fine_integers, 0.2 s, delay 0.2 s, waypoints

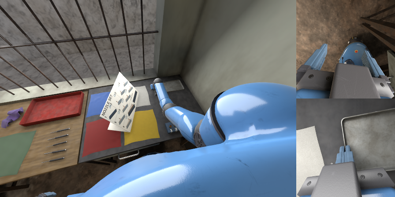R 708 -377 862, 46 -10 -88, -20 -98 0, 3. L 180 550 883, 0 0 -100, 71 -71 0, 94. Base. Head -25 54. Camera 96 -30 1661, 53 -24 -81, -41 -91 0
70795,-37695,86249,29848,-3067,7374,296,17952,55000,88272,29025,12012,-56,9400,0,0,0,-4276,9469

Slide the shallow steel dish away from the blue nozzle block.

71763,-38103,86304,29998,-2863,7474,0,17930,54959,88300,29025,12012,-58,9400,-12,69,1,-4276,9469
